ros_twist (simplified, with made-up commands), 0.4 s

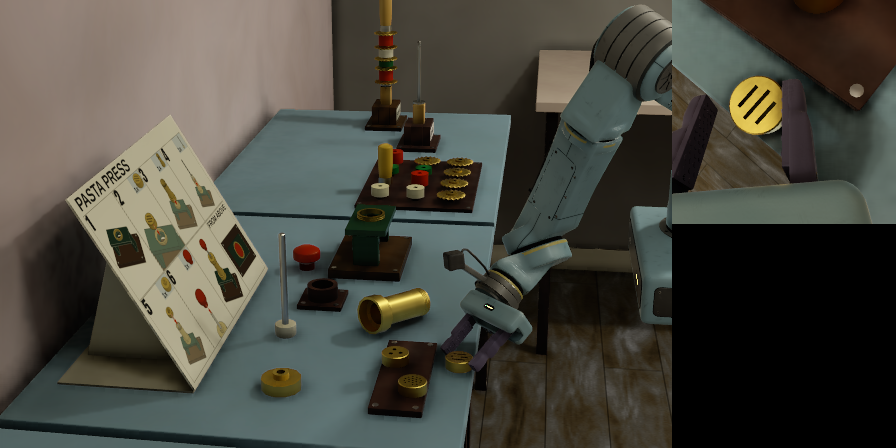R 450 377 22, 57 58 -59, 71 -70 1, 48. Camera 341 1790 727, 18 -92 -34, -98 -18 -2

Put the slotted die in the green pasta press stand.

twist: {linear: {x: 0.000, y: 0.001, z: -0.001}, angular: {x: 0.00, y: 0.00, z: 0.00}}
gripper: {position: 0.008}
